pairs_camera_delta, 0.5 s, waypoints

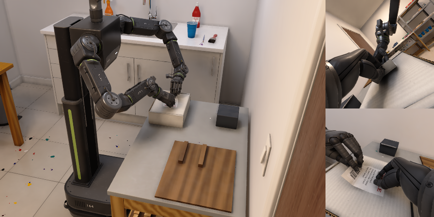R 38 -30 1724, 11 46 88, 97 13 -19, 0, tips 14 32 104, 14 47 105, 5 37 63, -9 34 56, -18 33 50. L 53 -80 1770, -17 97 -18, 16 21 96, 0, tips 13 -36 104, 18 -43 106, 3 -42 106, -9 -35 101, -23 -40 92. Base. Camera 1763, 2 -86 -51

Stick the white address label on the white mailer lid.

R: position x=-1 y=+4 z=-1 rotation rx=-0.1 ry=+0.0 rz=+0.2 thumb thumb_x=-4 thumb_y=-2 thumb_z=+0 index index_x=-1 index_y=+2 index_z=+1 middle middle_x=+0 middle_y=+0 middle_z=-1 ring ring_x=+0 ring_y=+0 ring_z=+0 little little_x=-1 little_y=+0 little_z=-1 | L: position x=+1 y=+1 z=+1 rotation rx=+0.2 ry=-0.3 rz=+0.1 thumb thumb_x=+1 thumb_y=-18 thumb_z=-8 index index_x=-2 index_y=+13 index_z=-6 middle middle_x=+1 middle_y=+9 middle_z=-5 ring ring_x=+0 ring_y=+1 ring_z=-1 | base forward=+0 left=+0 turn_left=+0.0
